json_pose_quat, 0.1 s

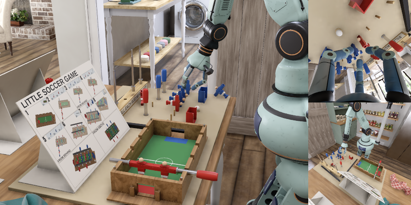R 379 -183 133, 40 0 -92, 91 13 39, 34, tips 0 -25 147, 22 13 147, -21 12 146. Base. Camera 125 1243 661, 25 -89 -39, -96 -26 -2
{"arm": {"position": [0.379, -0.183, 0.133], "rotation": [0.151, 0.647, 0.735, 0.135], "gripper": 0.034, "thumb": [0.000, -0.025, 0.147], "index": [0.022, 0.013, 0.147], "middle": [-0.021, 0.012, 0.146]}, "base": [0.000, 0.000, 0.000]}

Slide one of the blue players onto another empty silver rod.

{"arm": {"position": [0.384, -0.217, 0.126], "rotation": [0.163, 0.671, 0.708, 0.150], "index": [0.022, 0.012, 0.147], "middle": [-0.021, 0.013, 0.147]}}
